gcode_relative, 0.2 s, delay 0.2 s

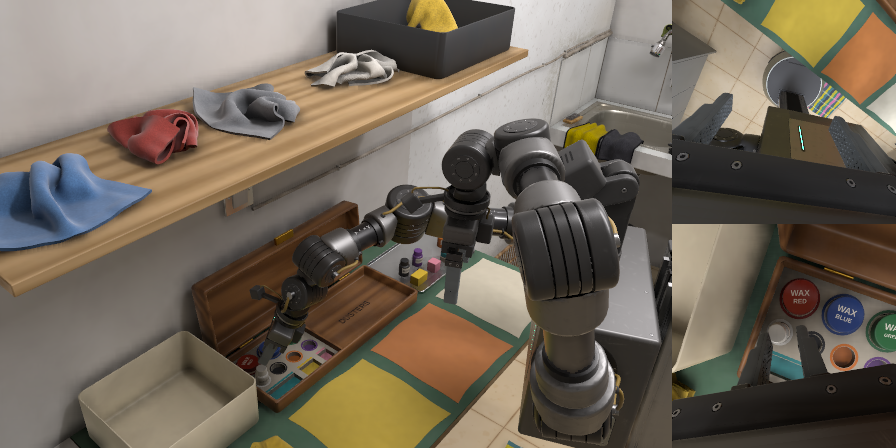R 677 76 91, 43 8 -90, 19 -98 0, 28. L 274 157 455, 0 0 -100, 1 -100 0, 110. Base. Camera 188 1019 1060, 28 -81 -52, -94 -33 0

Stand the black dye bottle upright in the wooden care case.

T1 G91 G1 X-9.6 Y-37.9 Z-0.2 A-0.3 B0.6 C0.5 S28.5
